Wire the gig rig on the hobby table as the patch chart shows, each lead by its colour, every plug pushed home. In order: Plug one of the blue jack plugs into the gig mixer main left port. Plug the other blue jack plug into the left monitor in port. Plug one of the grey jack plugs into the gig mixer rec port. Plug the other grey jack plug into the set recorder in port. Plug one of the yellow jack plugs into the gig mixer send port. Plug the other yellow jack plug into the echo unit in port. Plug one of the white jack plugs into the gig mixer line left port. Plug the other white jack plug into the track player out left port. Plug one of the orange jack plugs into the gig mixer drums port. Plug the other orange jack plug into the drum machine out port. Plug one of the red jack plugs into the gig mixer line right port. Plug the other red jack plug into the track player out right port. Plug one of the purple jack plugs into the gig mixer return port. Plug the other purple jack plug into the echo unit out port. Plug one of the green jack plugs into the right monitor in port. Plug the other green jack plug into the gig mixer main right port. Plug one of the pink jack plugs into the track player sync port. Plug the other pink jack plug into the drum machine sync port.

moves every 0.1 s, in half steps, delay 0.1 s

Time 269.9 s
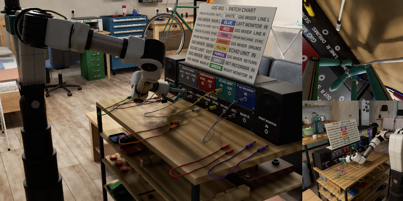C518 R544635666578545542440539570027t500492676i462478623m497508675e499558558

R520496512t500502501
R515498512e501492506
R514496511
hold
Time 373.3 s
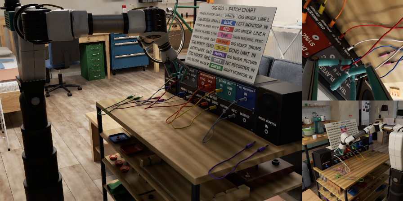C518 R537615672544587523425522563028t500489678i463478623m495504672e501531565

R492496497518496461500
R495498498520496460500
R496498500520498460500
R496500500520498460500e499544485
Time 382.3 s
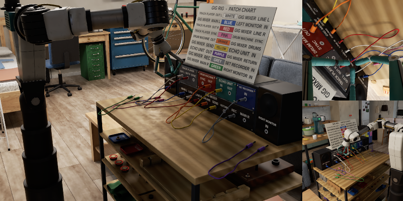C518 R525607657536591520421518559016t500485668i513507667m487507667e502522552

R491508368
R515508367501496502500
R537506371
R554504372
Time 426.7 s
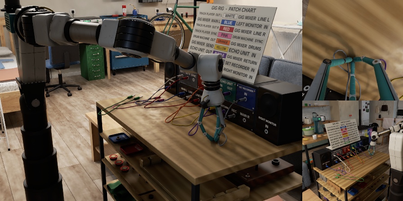C518 R561639551509599505452500588004t500492699i507504699m492504699e488533493

R531496446e500496500
R532496448e500498500
R527490452e500500500
R523482461e499500498
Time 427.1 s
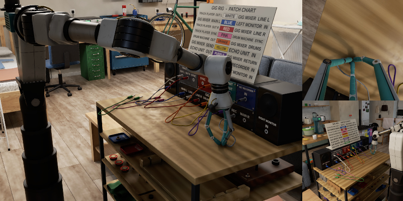C518 R566638543509599505452500588004t500492699i507504699m492504699e487532492

R515468472e499492498
R506454486
R502448495
R497452499
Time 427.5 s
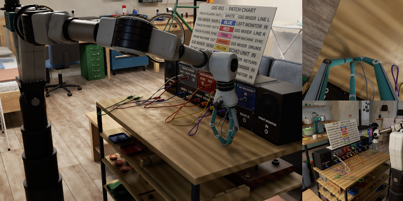C518 R568633540509599505452500588004t500492699i507504699m492504699e486530491

R497464499
hold
R496488502
hold
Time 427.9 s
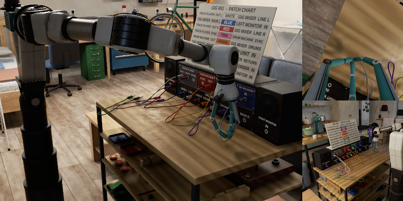C518 R568629540509599505452500588004t500492699i507504699m492504699e486529490

hold
hold
hold
hold
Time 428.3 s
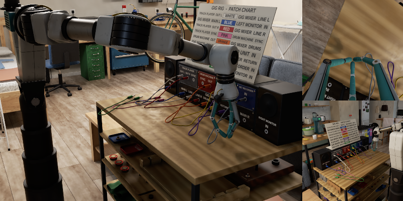C518 R568629540509599505452500588004t500492699i507504699m492504699e486529490

hold
hold
hold
hold
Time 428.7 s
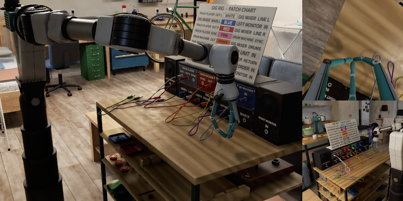C518 R568629540509599505452500588004t500492699i507504699m492504699e486529490

hold
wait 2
R496490502
R496482502
R496462502
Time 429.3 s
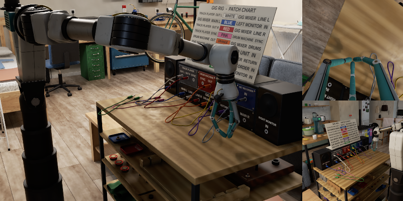C518 R568627540509599505452500588004t500492699i507504699m492504699e486529490

R496446500
R497440499
R497446499
R496462500
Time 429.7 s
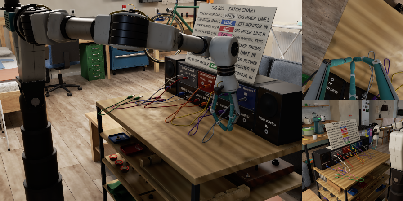C518 R568620540509599505452500588004t500492699i507504699m492504699e484527488

R496478502
hold
hold
hold
R496494502t500473490i524514485m476514485
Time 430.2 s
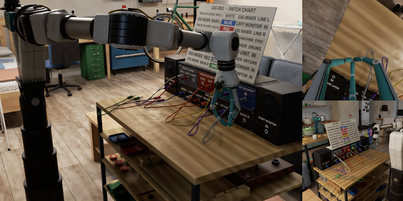C518 R568618540509599505452500588004t500492699i507504699m492504699e484527488

R496490502t500477470i520511470m481511470
R496484502t500485470i515509471m485508471
R495480503t500503481i499500484m500500484
R486476516500498500500t500510495i493496496m507496496
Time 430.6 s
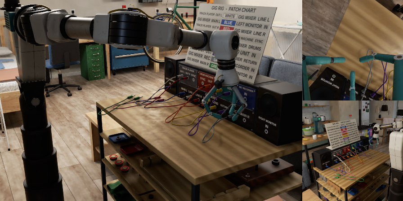C518 R568616540509599505452500588042t500473668i524514668m476514668e484526488

R474476533501494497500t500511499i490494499m510495499
R456476563502490495500t500504500i498498500m503499500
R440478589502488495500t500505497i494496497m506496497
R427482607504486494500t500502500i498499500m502499500
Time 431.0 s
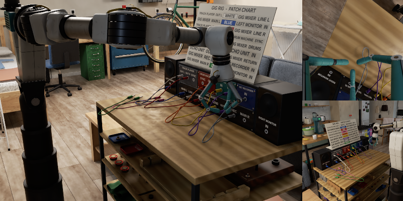C518 R563613548511599506448501586026t500481667i517509667m483510667e483526487

R420488617504484494500t500504501i496498501m504498501
R416492621504482494500t500499501i500500501m500500501
R415494624504482494500t500507496i491495495m509495495
R413496625504484494500t500502500i498499500m501499500
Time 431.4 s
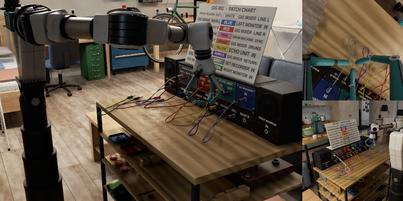C518 R549611570514599509440502580011t500487665i510506665m490506665e485526489

R415498624504484494500t500504499i496498499m504497499
R415498624503482492500t500498503i503502503m497502503
R415498624503482492500
R415498624504482494500
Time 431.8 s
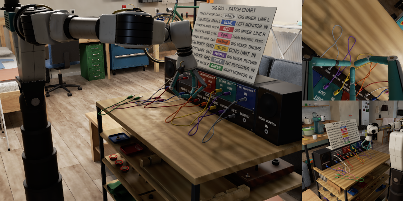C518 R537611588517598511434503575014t500486667i511507667m489507667e490527496

R415498624505482493500
R414498622505484493500
R414498622505484493500
R415498624504482494500
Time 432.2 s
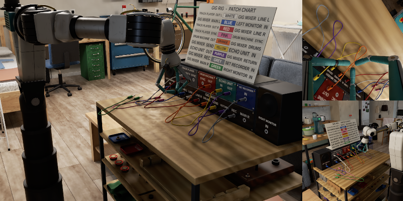C518 R522611610520597515426505567015t500486668i512507667m488507668e495529508

R415498624504482494500
R415498624503482492500e533456609
R415498624503482492500e527452614
R415496624503482492500
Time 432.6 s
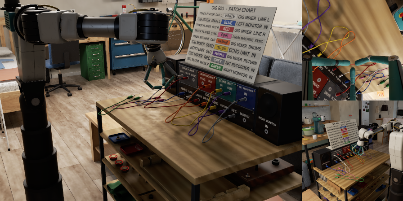C518 R511611629522596518421507561015t500486668i512507667m488507668e501525526

R416500621504484494500
R416496621505484493500
R416498621505484493500
R414500622504482494500e497508621
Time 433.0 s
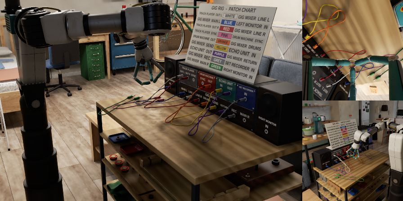C518 R496611651524594523415509552015t500486668i512507667m488507668e503525546

R417502623504482494500e489506624
R418514621503482492500e483512621
R421532614504482491500e479526616
R428550604504484491500
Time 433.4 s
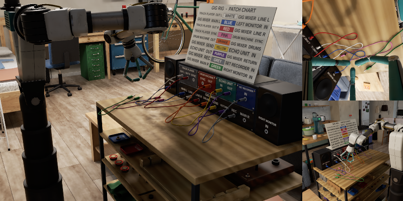C518 R483614671526593526411513544015t500486668i512507667m488507668e500526567

R435562596505484493500
R447554576504486494500
R459544557503490496500
R476524532
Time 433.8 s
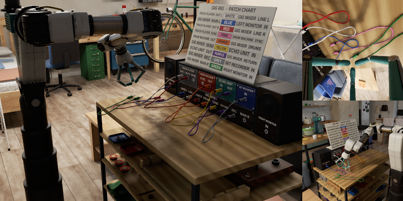C518 R476622682527592529409515538015t500486668i512507667m488507668e496533581

R488512515
hold
hold
hold
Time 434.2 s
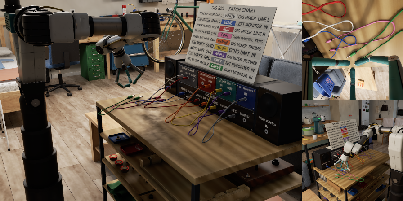C518 R475624684527592530408514537015t500486668i512507667m488507668e495535583

hold
hold
R497500499
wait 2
Ri494496504
Ri488493493
Ri488493492
Ri488493491
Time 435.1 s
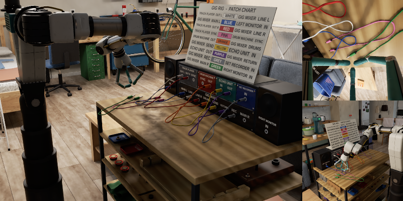C518 R475624684527592530408514537008t500486668i503502665m488507668e495535583

Ri489494490
Ri489494490
Ri490494490
Ri491495489
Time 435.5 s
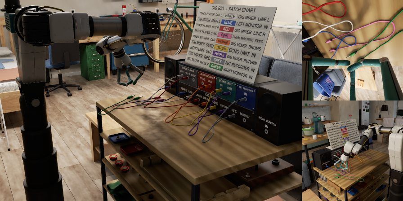C518 R475624684527592530408514537014t500486668i489494652m488507668e495535583

Ri491495489
Ri492495490
Ri493496492
Ri493496493
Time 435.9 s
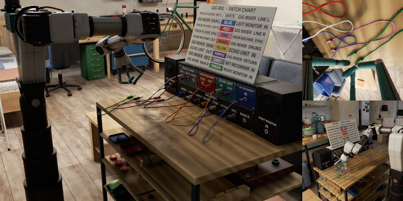C518 R475624684527592530408514537023t500486668i478487639m488507668e495535583

Ri493496493
Ri493496494
R498508501i497498497
R498524501i497498497
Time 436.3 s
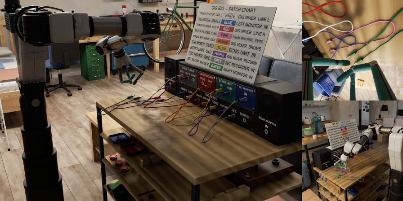C518 R475624684527592530408514537030t500486668i469482631m488507668e495535583

R499548503i497498497
R500570504
R500582504i497499497
R500580504i497499497
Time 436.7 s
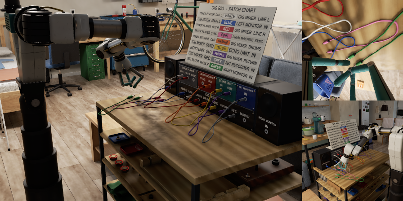C518 R475632684526592530408514537032t500486668i467480628m488507668e494542584

R500568504i497499497
R500552504502498499500i498498497
R503536505i498498497
R500522504
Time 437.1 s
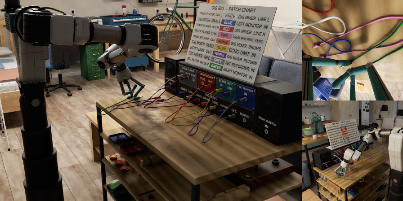C518 R475644685526592530408514537035t500486668i463478624m488507668e493548584

R500510504
R499504503
hold
hold
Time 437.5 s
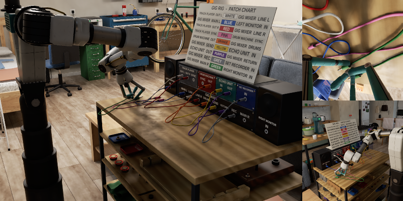C518 R476646685527591531408514536035t500486668i462478623m488507668e493549585

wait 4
Rt500502502m503498502
hold
Rt500502502
Rt500502502m503498502
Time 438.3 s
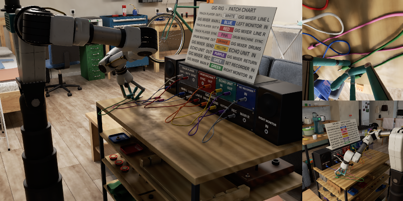C518 R476646685527591531408514536032t500488670i462478623m490506669e493549585

Rt500502502
Rt500502502m503498501
Rt500502502m503498501
Rt500502502m503497500
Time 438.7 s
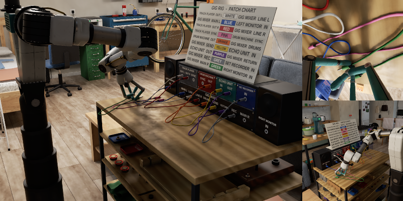C518 R476645685527591531408515536029t500489672i462478623m493505671e493549585

Rt500502502
Rt500502502
Rt500502502
hold
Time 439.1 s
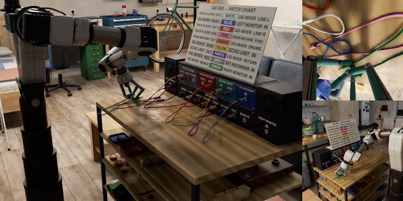C518 R476645685527591531408515537028t500490674i462478623m493505673e493549585

hold
Rm503496498
hold
R496504502
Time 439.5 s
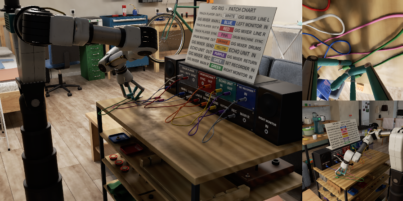C518 R476645685527591531408515537028t500490675i462478623m494505673e493549585

R496500502t500502500
R496492502
R496478502
R495454498e509464495
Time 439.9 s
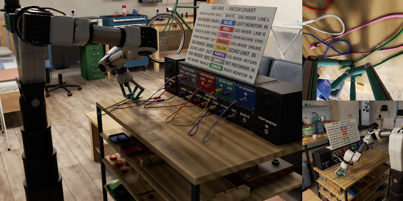C518 R476645685526591531408514536028t500490675i462478623m494505673e493548585

R492428493500502500500
R484402481
R476384470500504500500
R472374458m502497498
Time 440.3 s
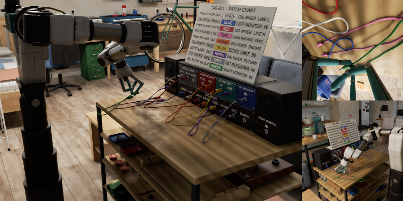C518 R475633684527591531408514537028t500490676i462478623m494505673e495539582

R469368453497504499500
R475370446497506499500
R482372438e516416452
R496380426498506501500e518420430
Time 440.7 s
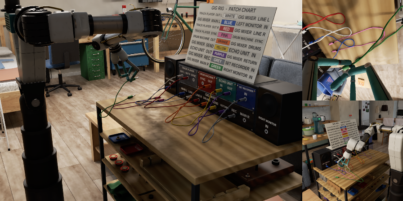C518 R471612676528591530409515540028t500490675i462478623m493505673e498527576

R510386414e515426416
R522392406498506501500e514430401
R527394403
R529394402498506501500
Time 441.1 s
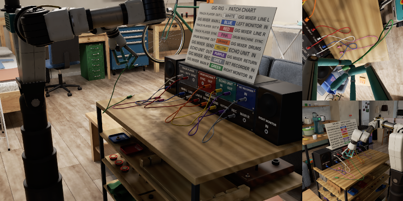C518 R474592660528591529411514542028t500490675i462478623m493505673e501515561

R529394402
R529394402497506499500
R530398401
R537408400497506499500
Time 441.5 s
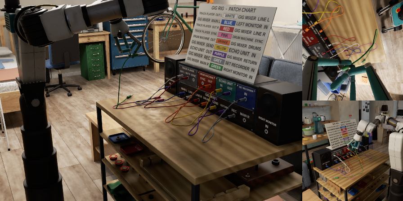C518 R479575644529591528412514545028t500490675i462478623m493505673e500506542

R547422399e477478368
R566442397498506501500e472494362
R581462396
R591474393498506501500
